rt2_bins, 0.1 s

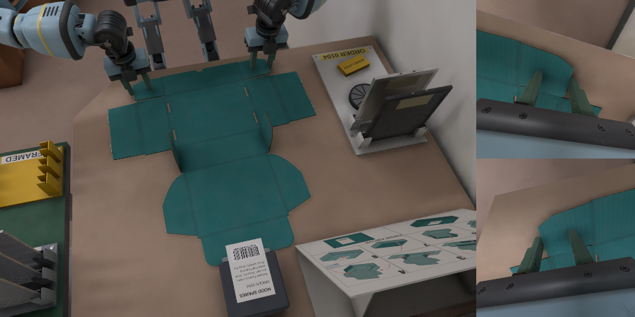R 412 -187 19, 1 9 -100, 6 99 9, 43. L 432 178 21, -1 -8 -100, 5 100 -8, 43. Base. Camera 1147 -126 799, -47 15 -87, 31 95 0

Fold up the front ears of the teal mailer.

0 128 131 136 128 128 128 159 128 125 136 128 128 128 158 128 128 128
